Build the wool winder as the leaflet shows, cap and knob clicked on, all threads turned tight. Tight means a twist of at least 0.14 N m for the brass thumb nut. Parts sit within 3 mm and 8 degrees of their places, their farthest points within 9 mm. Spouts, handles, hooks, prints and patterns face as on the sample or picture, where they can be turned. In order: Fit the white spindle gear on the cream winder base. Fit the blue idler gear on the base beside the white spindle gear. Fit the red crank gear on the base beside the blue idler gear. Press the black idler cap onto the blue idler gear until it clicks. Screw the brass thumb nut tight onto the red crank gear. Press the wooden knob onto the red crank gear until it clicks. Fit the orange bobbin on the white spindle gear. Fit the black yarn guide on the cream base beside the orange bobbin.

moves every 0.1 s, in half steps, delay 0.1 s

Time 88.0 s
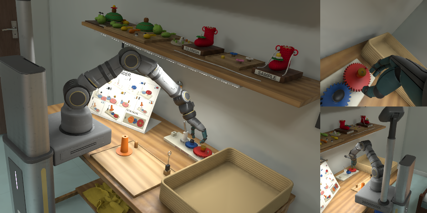C523 R563669562508598516575504434035t512516604i520563605m505563605e476576556

R366490506530518485500
R364494506521518490500
R362496508510518497500e390468559
R364498508500516502500e400468530
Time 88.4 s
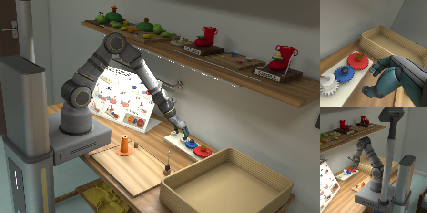C523 R541666564521592533569510428035t512516604i520563605m505563605e458564565

R362502508487514508500e419464490
R364506508476512515500e440464467
R370510509469512522500
R376512509464512528500
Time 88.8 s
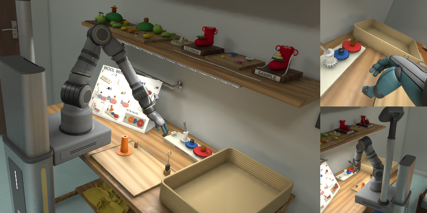C523 R517666566521594528562510422035t512516604i520563605m505563605e443558567

R386512508462510530500
R400514508464508528500
R429522506473506523500
R457530503482504516500
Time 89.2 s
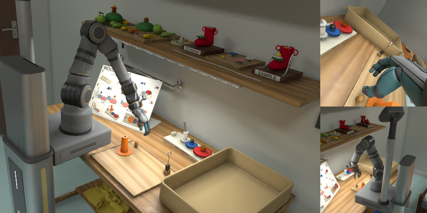C523 R497669567507599508555503417035t512516604i520563605m505563605e439556564

R482526502
hold
R500506500
hold
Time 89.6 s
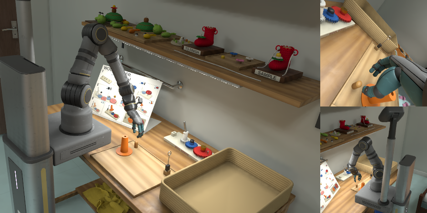C523 R491673567501600500554500416035t512516604i520563605m505563605e439559569

hold
R502518500t500502500i500499500m500499500
R502538500
R502552500t501506500i500497500m500498500
